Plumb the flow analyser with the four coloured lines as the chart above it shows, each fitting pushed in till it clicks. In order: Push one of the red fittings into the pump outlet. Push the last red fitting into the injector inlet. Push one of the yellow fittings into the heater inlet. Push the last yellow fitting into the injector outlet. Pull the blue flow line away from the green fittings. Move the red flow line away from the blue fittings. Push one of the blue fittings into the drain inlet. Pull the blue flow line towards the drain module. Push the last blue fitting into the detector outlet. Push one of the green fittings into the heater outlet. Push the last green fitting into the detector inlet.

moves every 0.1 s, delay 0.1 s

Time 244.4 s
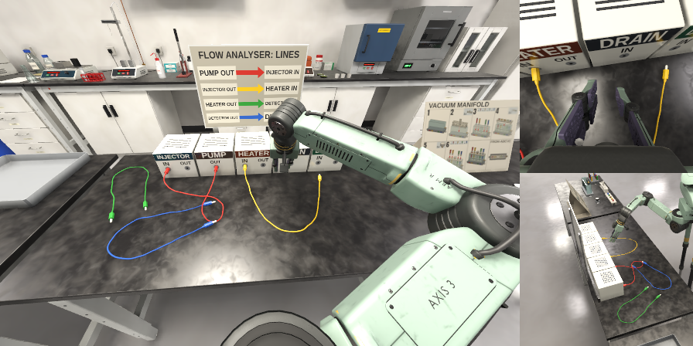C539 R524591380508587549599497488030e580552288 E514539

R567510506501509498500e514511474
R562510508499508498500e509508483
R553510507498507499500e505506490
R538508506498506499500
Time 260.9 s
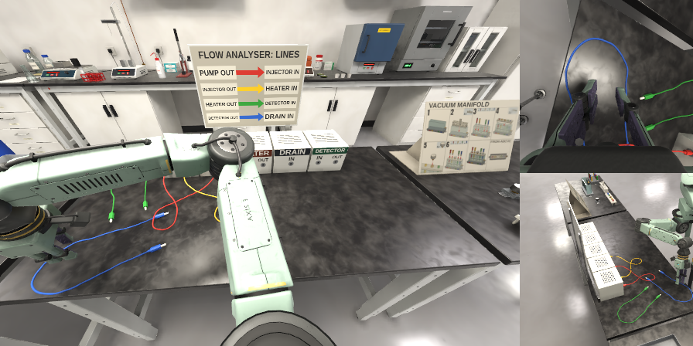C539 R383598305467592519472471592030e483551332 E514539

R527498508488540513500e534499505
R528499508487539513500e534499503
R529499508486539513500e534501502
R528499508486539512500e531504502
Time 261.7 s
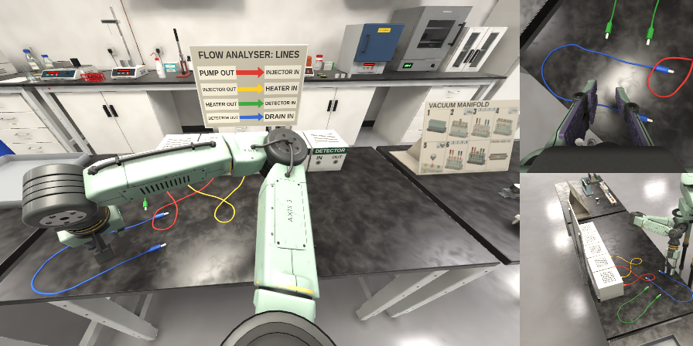C539 R407597312460587528577516562030e511553334 E514539

R529500508485539511500
R529501508484539511500
R528502508484539511500e528506495
R528502508485539510500e527501493
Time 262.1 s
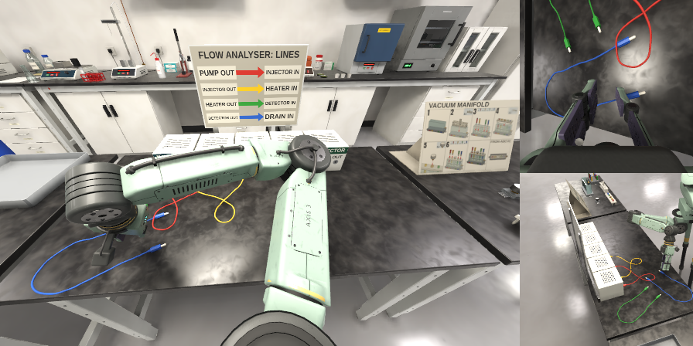C539 R421597316462587530591541498030e527556332 E514539

R529502507485539510500
R527502507486537509500
R524502507488533508500
R517501505492524506500
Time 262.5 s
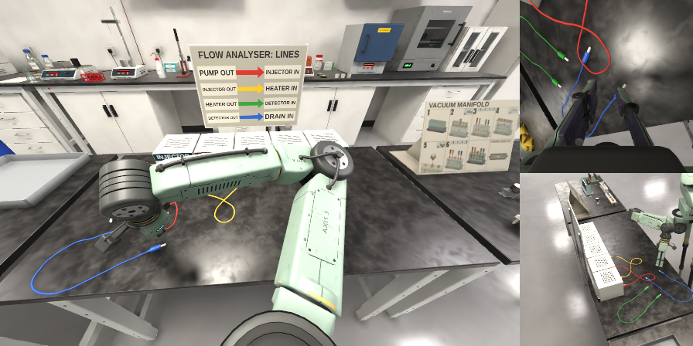C539 R431598318466588532573546450030e535558330 E514539

R512501503495515504500
R505501501497507501500
hold
R500500500
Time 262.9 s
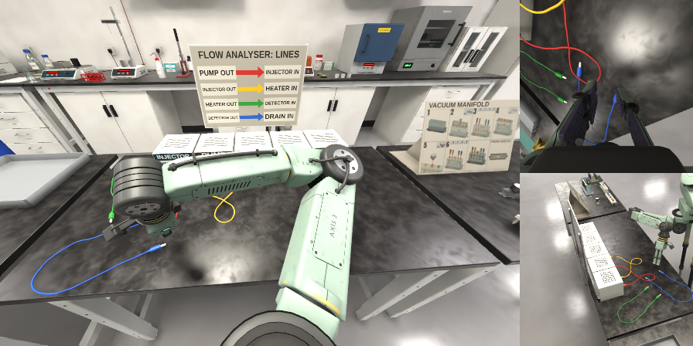C539 R435598319468589532559545434030e539559328 E514539

R500500500500500500500
hold
R497502503497502498500
R494504507493505496500
R488507514487510492500
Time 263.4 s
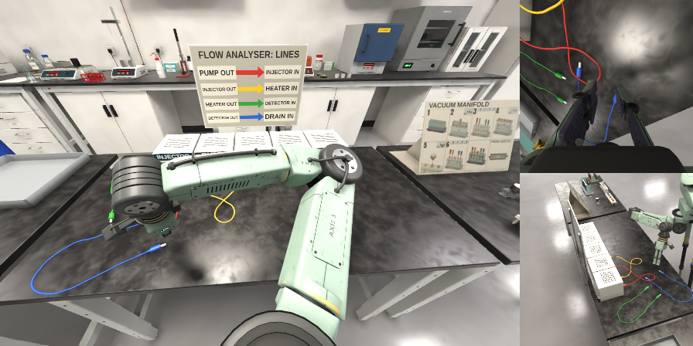C539 R434598320470590530559543431030e537558329 E514539

R483510520482515488500
R481513522480517486500e455493511
R481515521481517485500
R486518515487512489500
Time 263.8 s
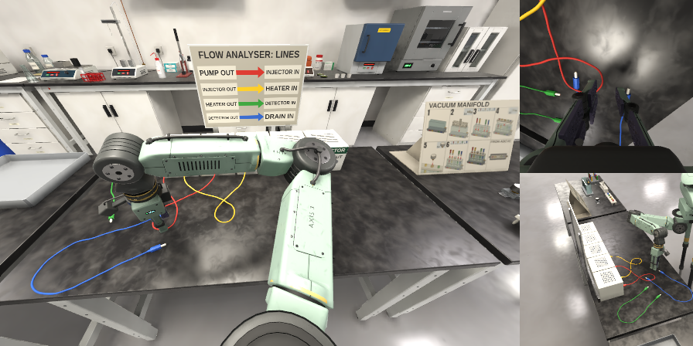C539 R429602327488598512549517415030e524557333 E514539

R492521509493507493500
R498520504
R499517501
R500512500
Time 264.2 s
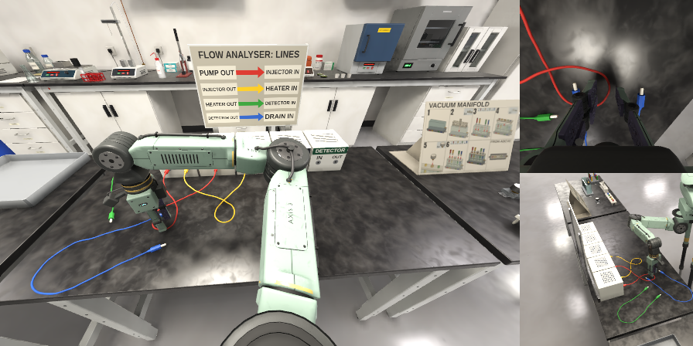C539 R425610332501600499539499408030e514559336 E514539

R500507500500500500470
R500503500
R500501500
hold
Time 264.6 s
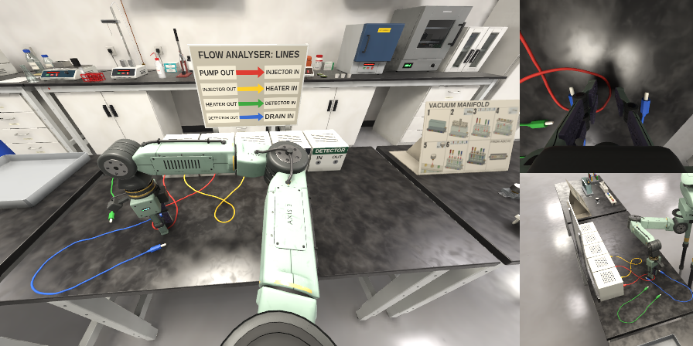C539 R424614332500600500539499408026e514561336 E514539

hold
hold
hold
hold
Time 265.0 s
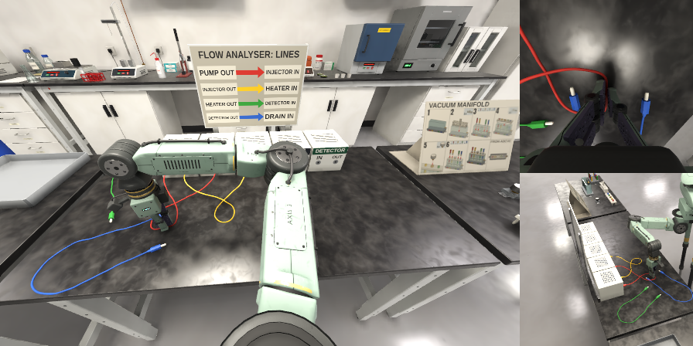C539 R425614332500600500539500408003e514561336 E514539

hold
hold
hold
hold
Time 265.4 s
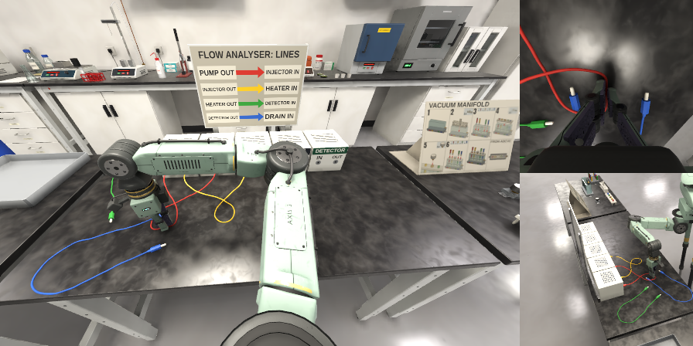C539 R425614332500600500539500408003e514561336 E514539

R500496500
R500490500
R500481501
R502474502e501484496
R510472504
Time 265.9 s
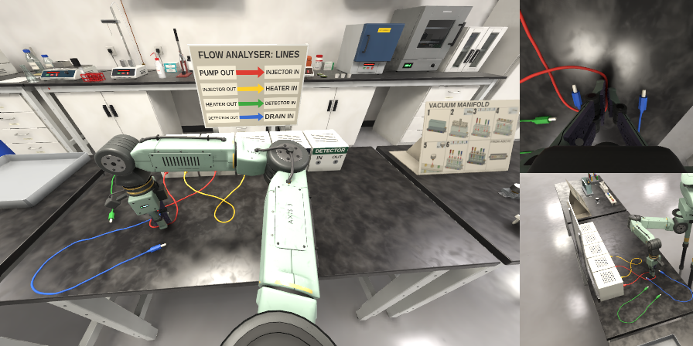C539 R425610332500600500539500408003e514560336 E514539

R521475505
R531486506e531492492
R536498506500500500500e538488488
R533512505e535494489
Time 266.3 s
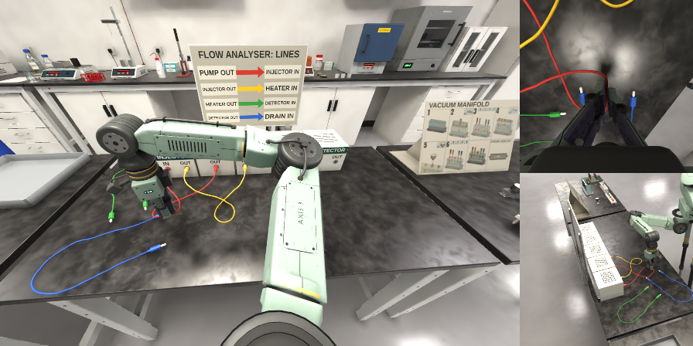C539 R432600334500600500539500408003e522554333 E514539

R526522503e528504493
R516527501
R510527499
R506521496
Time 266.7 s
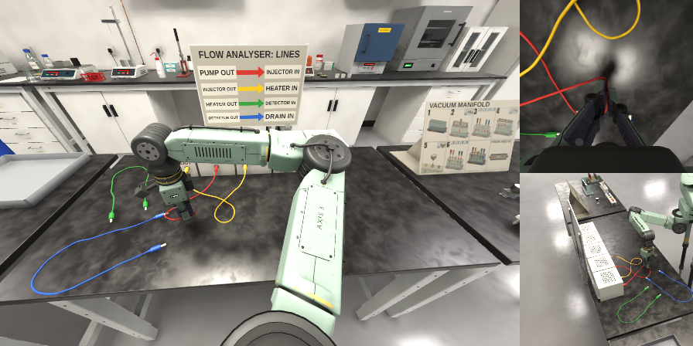C539 R443607336499600501540502408003e534555330 E514539

R505515496498502498515
R505508496
R504504495
hold
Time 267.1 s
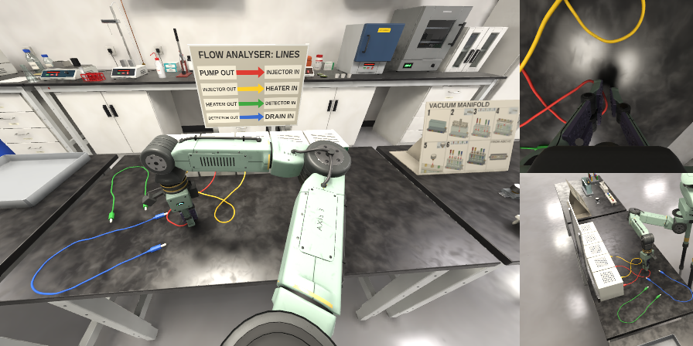C539 R444614336500600501540501408013e535558330 E514539

R499501500
R499497500
R498491500500500500508
R496480500
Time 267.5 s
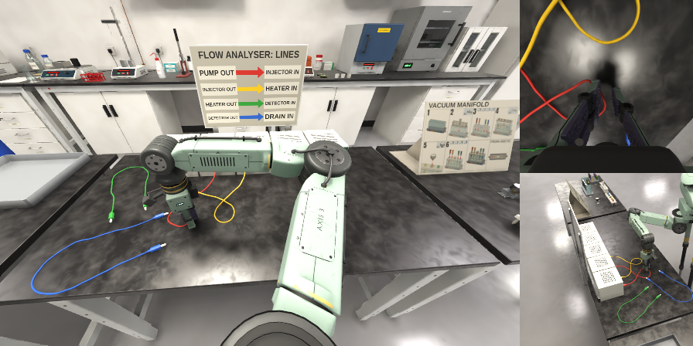C539 R444613336500600500539500408018e534557330 E514539

R493472499502499502511
R483471501509496508500
R471476502516493514500e501489496
R465485504521492517500
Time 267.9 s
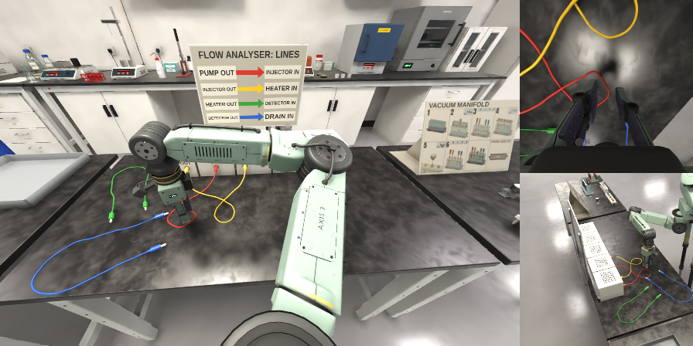C539 R441603335495600505541507409029e533554329 E514539

R465492504522492517500
R473497503517493513500
R483498501511495509500
R491499500506498505500
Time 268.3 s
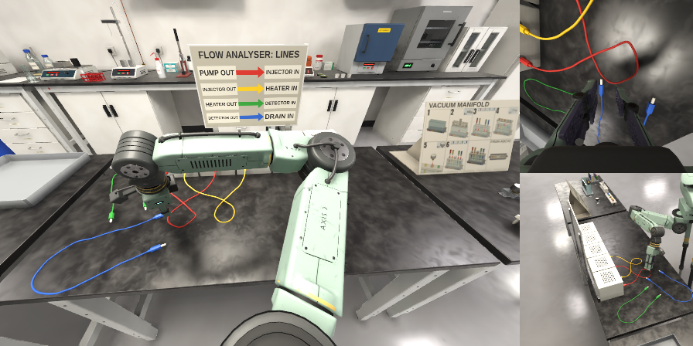C539 R428598337473591531546540421029e534552329 E514539

R497500500
hold
hold
R497503502497500497500
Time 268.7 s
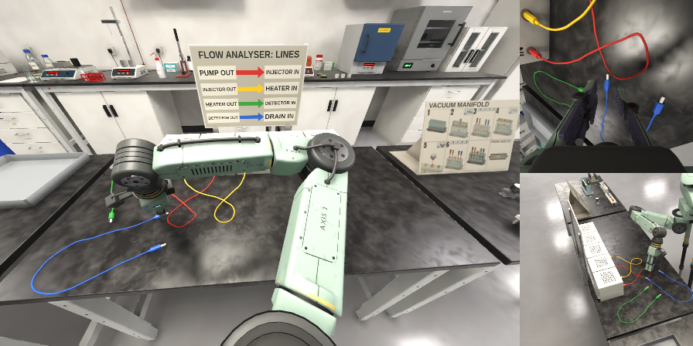C539 R425598337468588535545547424029e534553329 E514539

R492507503493500494500
R484513505486501488500
R478518507480502483500
R476523507479502481500
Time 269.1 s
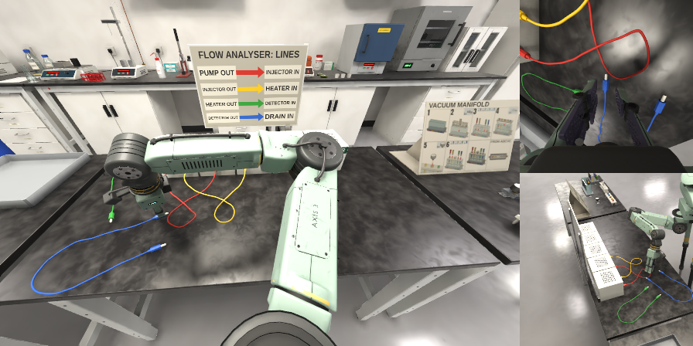C539 R422601338476594526548534419029e526553332 E514539

R479525506482502483500
R487521504489501490500e465508504
R494517502496501496500
R500511501
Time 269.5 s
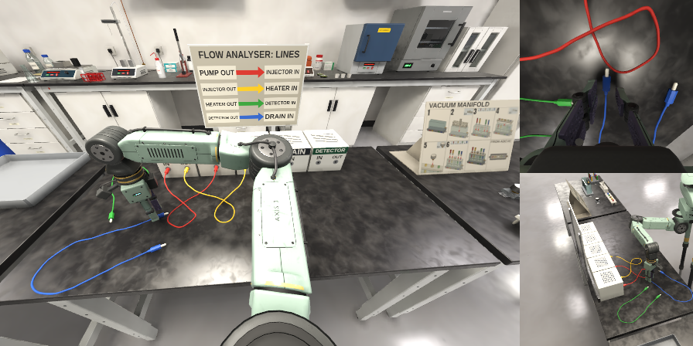C539 R414611341499600500550501414029e504557336 E514539

R500507500500500500470
R500503500
hold
hold
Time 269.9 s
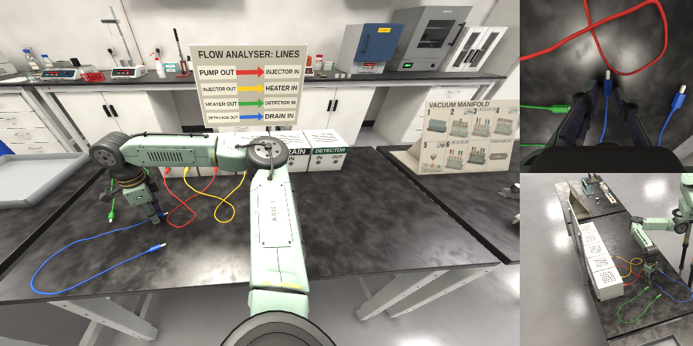C539 R413614341500600500550500413026e503558336 E514539

hold
hold
hold
hold
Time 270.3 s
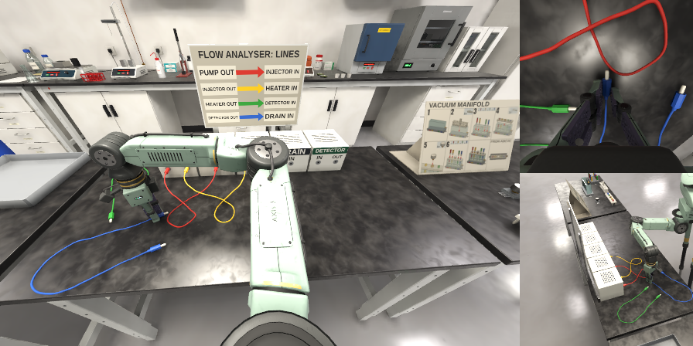C539 R413614341500600500550500413012e504558336 E514539

hold
hold
R500495500501500501500
R501488500502499502500
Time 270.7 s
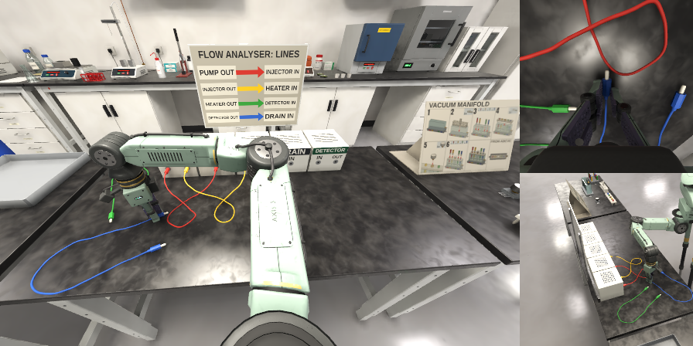C539 R413614341500600500550500413012e504558336 E514539

R503475500504498503500
R509467500507496504500
R527468497510491504500e536479491
R546475495514487503500
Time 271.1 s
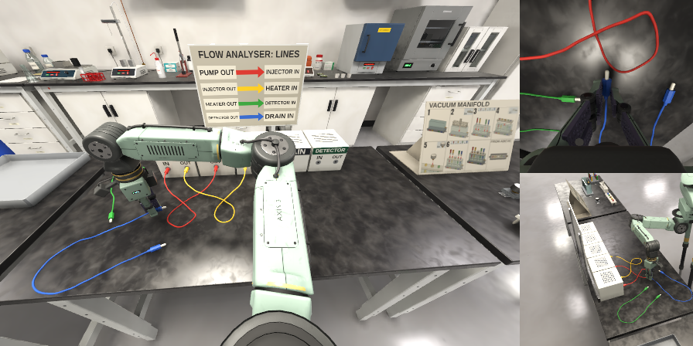C539 R416603341495600508554510416012e512551334 E514539

R558482493515486501500
R564487492515486499500
R566490493515485497500e568498473
R566491495515485496500e568502467
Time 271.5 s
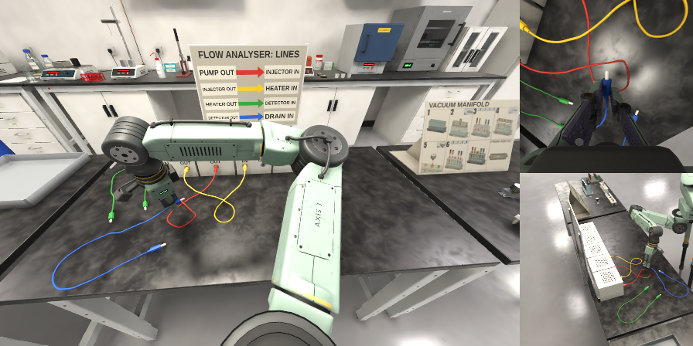C539 R437596338490596526567526431012e533549328 E514539

R564493501512486495500e564510464
R565495506510486494500e563518459
R566496513507486492500
R563498519505487491500
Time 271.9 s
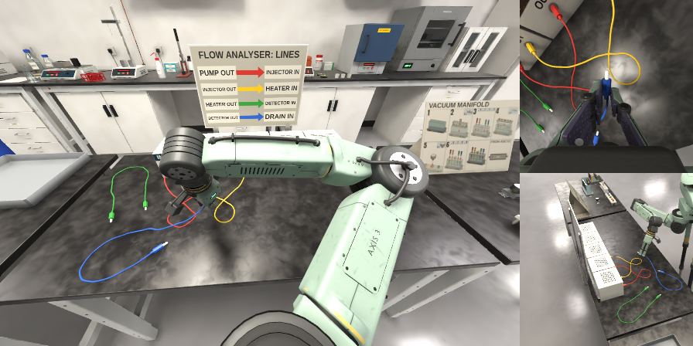C539 R465593338487590542582533453012e561553312 E514539

R561500525502488490500
R558502530499488490500
R557503535496488490500e520518475
R555505538494488490500e513510482
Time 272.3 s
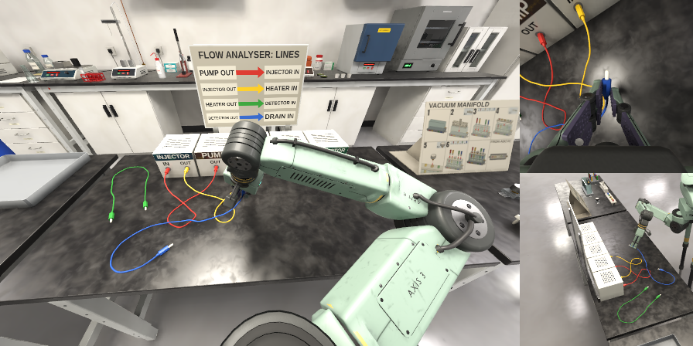C539 R490593348491590543593524470012e578564296 E514539

R552506540493489490500e506503491
R552507542493489490500
R551507543492489490500
R549507543491488491500
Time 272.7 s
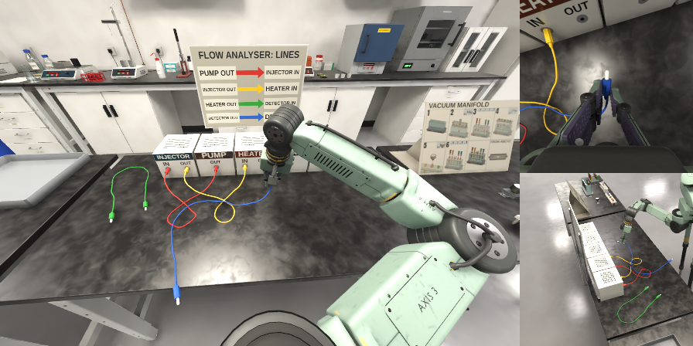C539 R513595364497594533599508485012e582568292 E514539

R544509542489488493500e488495518
R537512540487489495500e483493524
R521515533486492497500e478489528
R508515526486494500500e476487528
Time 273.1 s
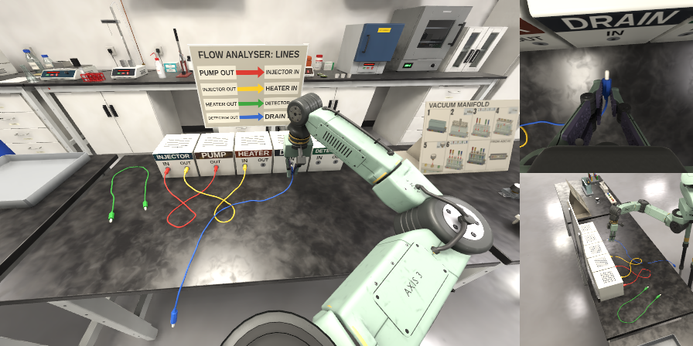C539 R531599381501599517600498502012e577566299 E514539

R501511517489497501500e480492522
R499507510493498501500e486496515
R499504504e494499506
Re498499502
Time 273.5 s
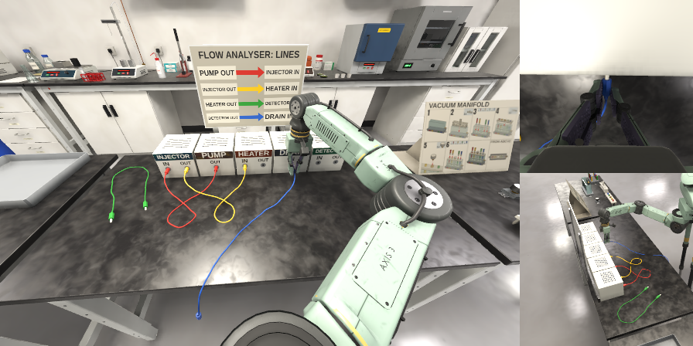C539 R533603389500600500600500508012e569563308 E514539

hold
hold
hold
hold
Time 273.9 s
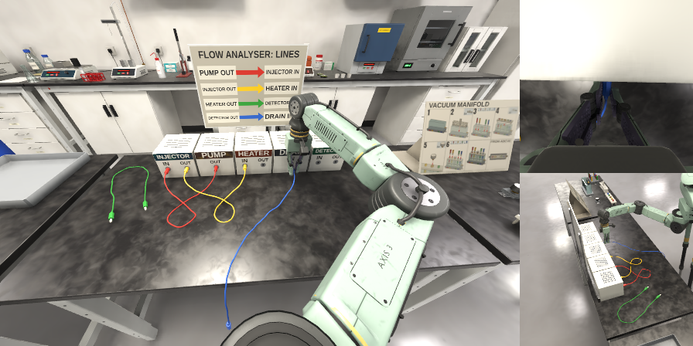C539 R533604389500600500600500509012e569562308 E514539

hold
hold
R500500501
R500499502
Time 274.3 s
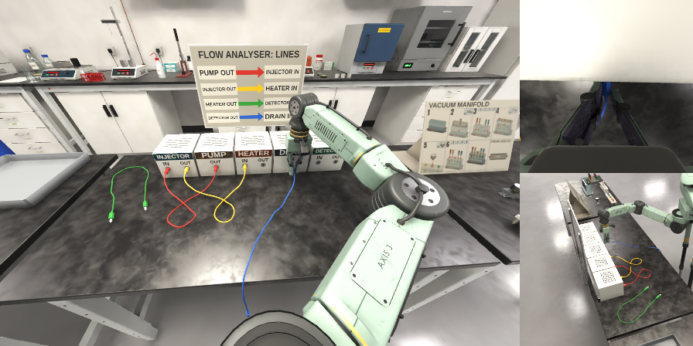C539 R533604389500600500600500508012e569562308 E514539

R500499504
R500499505
R499500505
R499500505
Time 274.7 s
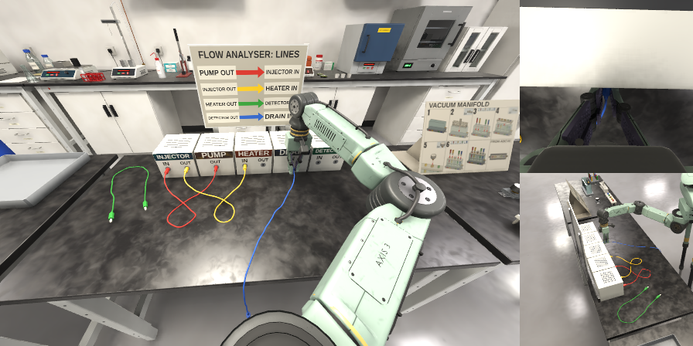C539 R533603391500600500600500508012e568562309 E514539

R499500506
R500500506
R500501506
R500501507
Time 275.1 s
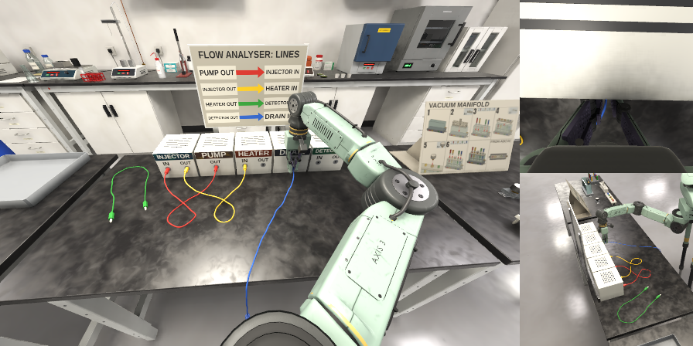C539 R533603393500600500600500509012e566562311 E514539

R500501508
R500501508
R500501509
R500501510
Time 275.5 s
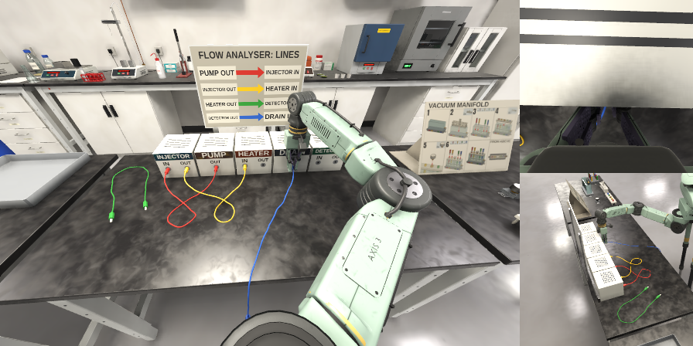C539 R533603394500600498600500509012e564563313 E514539

R500501509
hold
R500501506
R500501503
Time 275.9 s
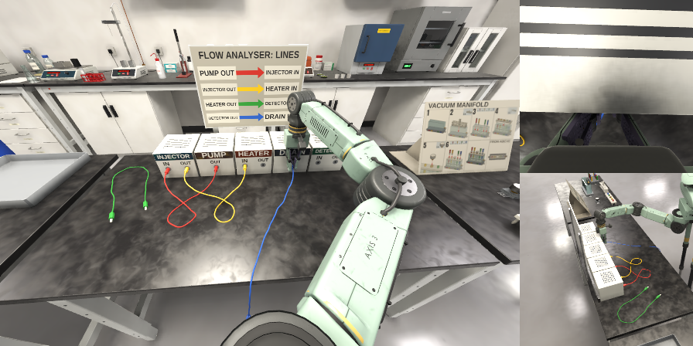C539 R533603395500600498600500509012e563563314 E514539

R500501501
R500501499
R500501498
hold
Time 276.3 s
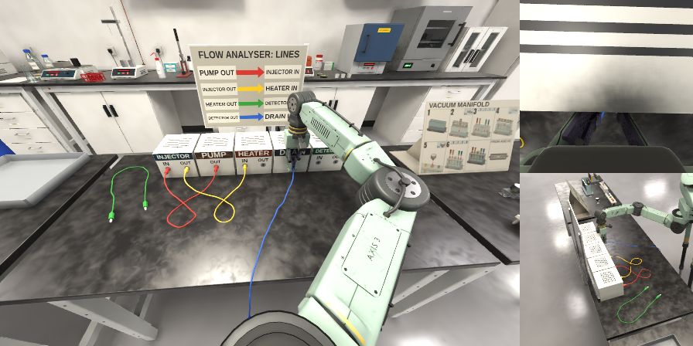C539 R533603395500600500600500508012e564563313 E514539

hold
hold
E500505
E500523
E500545
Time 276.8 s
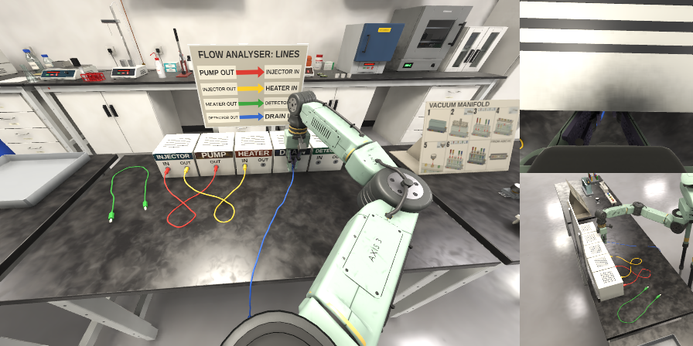C539 R533603395500600501600500508012e565563312 E514539

E500557
E500547
hold
hold
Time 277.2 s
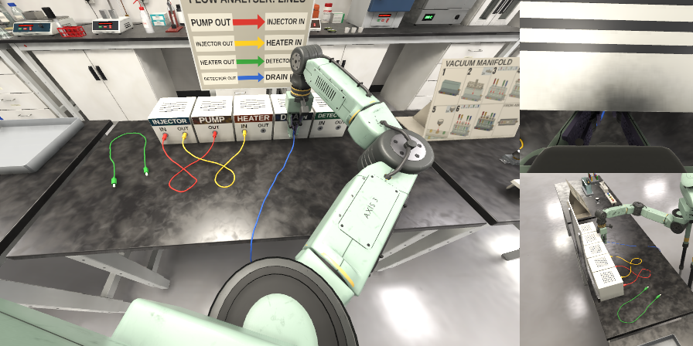C550 R533600397500600501600500508012e565559315 E514550

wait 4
R500500500500500500500
hold
hold
hold
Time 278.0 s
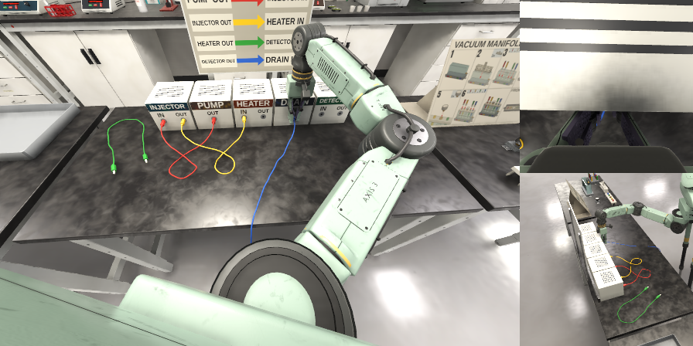C553 R533599398500600501600500508012e565559316 E514553

hold
R500500500500500500510
R500500500500500500509
hold
hold
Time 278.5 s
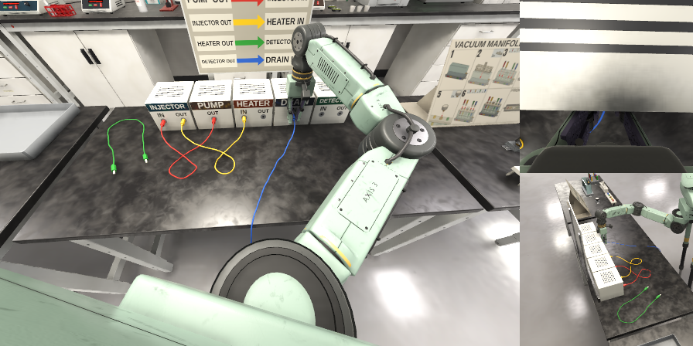C553 R533599398500600501600500508021e565559316 E514553

R500498498501500500500
R501494495
R501486489504500499507
R499477482508500498500
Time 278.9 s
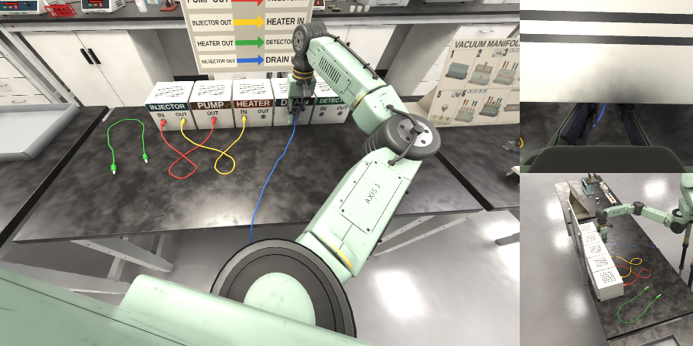C553 R533597396501600503600499508022e567558313 E514553

R495474470512503498507
R487480458515506499500e531491457
R479489449516508500500
R474495445515509502500
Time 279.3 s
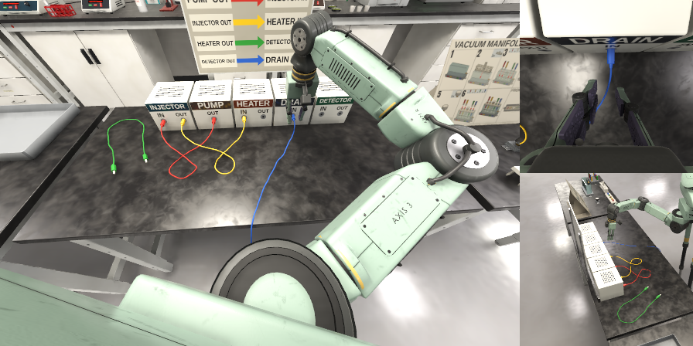C553 R528588380504597524600495500029e579555297 E514553

R473500444511510503500e520503464
R474503444506510504500e513499472
R474506446500509504497e507497482
R474510447494509505500e503497491
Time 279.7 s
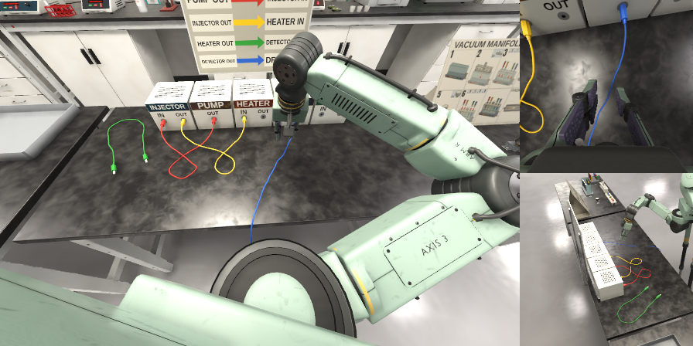C553 R518589359505593535599499488029e584555286 E514553

R475513448488509505496e499495499
R476515449484509505500
R477517450482509505500
R477519452481509504500
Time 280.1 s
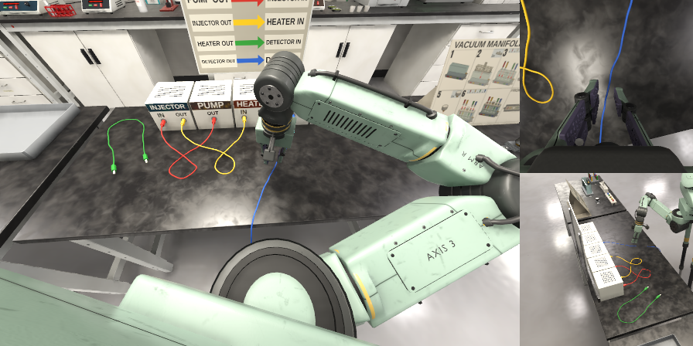C553 R508594338503598520597502475024e585553284 E514553

R482521462484507503500
R488524476489505502500e498503506
R494525488e500507503
R498522495
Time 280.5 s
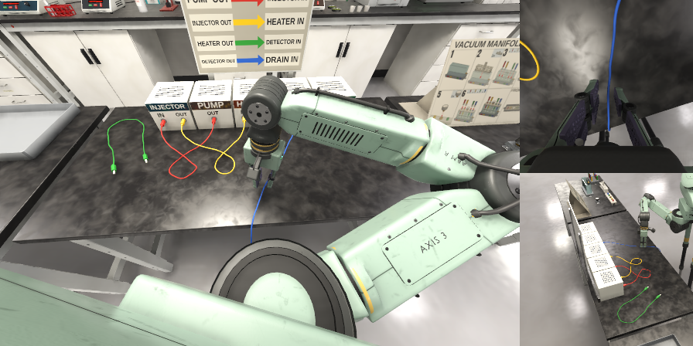C553 R502605324500600501594500466024e584554287 E514553

R499516499499500500500
R500510500
R500506500499500500475
hold
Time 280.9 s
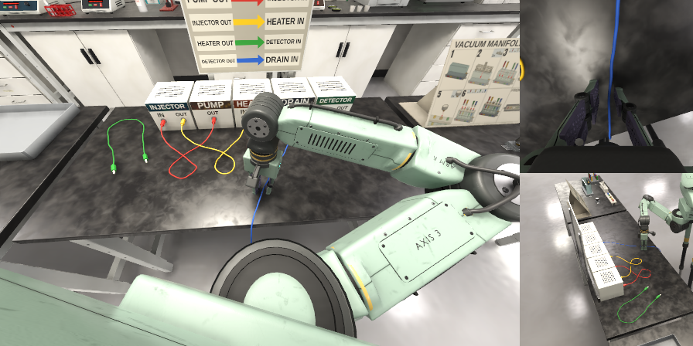C553 R502609323500600500594500466024e584557288 E514553

hold
hold
hold
hold
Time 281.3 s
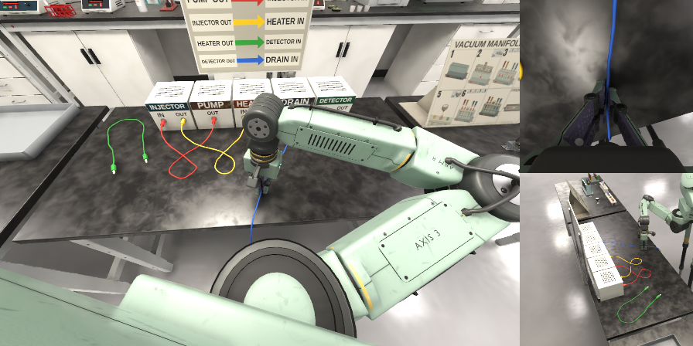C553 R502610324500600500594500466002e584557288 E514553

hold
hold
R502495503502497500500
R505488508503493500500
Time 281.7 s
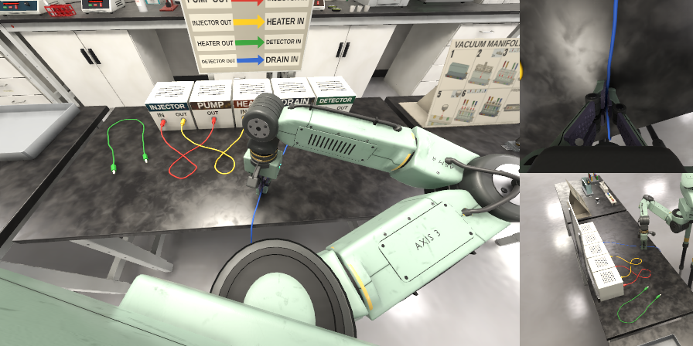C553 R502610324500600500594500466001e584557288 E514553

R509476515506486499500
R513466521508480497500
R516458526510476496500e500482489
R518456528510475495500e499474485
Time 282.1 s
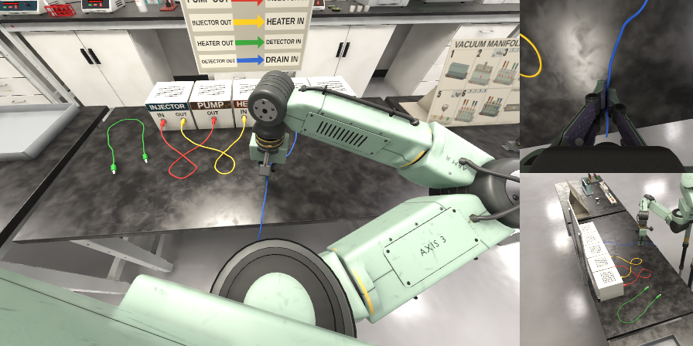C553 R506598330501600510599500488001e585556286 E514553

R519454530511474493500e499480489
R520456529511474492500e499490494
R523457529510473491500e498483488
R525457530509472489500e498482488
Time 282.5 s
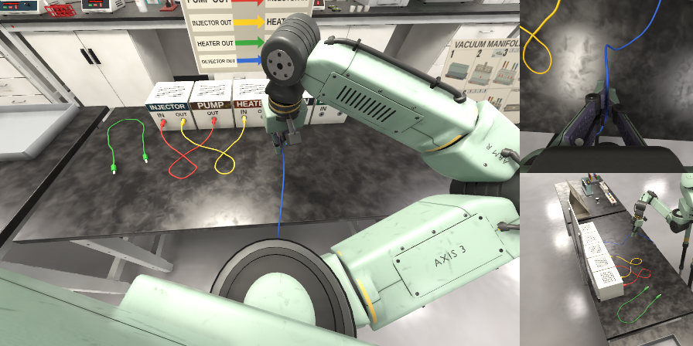C553 R514580342504597525596489525001e584549281 E514553

R527459530508472487500e498490495
R530463530506472486500e499498501
R534465529505472485500e499499502
R536467529504473484500e498497502
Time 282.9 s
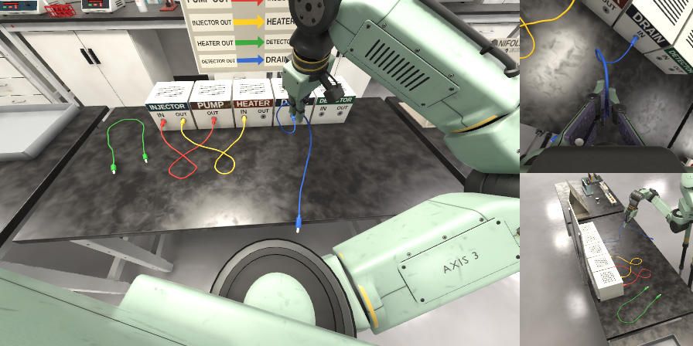C553 R526563355508593537575470559001e584544279 E514553

R538469529503473482500e498496502
R539472529501473482500e497495503
R541474528500473481500e496494503
R542475527499473481500e496494503
